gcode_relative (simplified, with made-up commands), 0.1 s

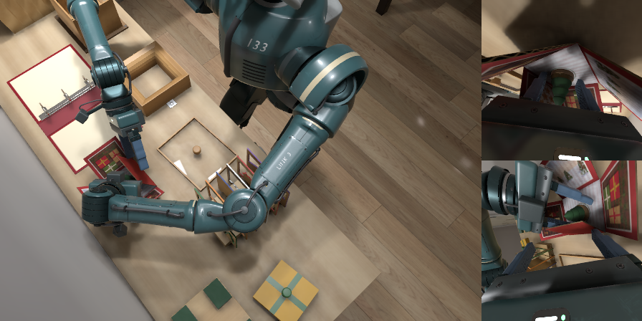R 450 9 102, 26 65 -71, 6 -74 -67, 110. L 496 15 32, -37 -43 -82, 76 -65 0, 56. Base. Camera 494 489 993, -25 -33 -91, -79 62 -1

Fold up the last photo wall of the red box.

T1 G91 G1 X-5.7 Y-0.7 Z0.2 A-0.1 B0.7 C0.5 S110.0
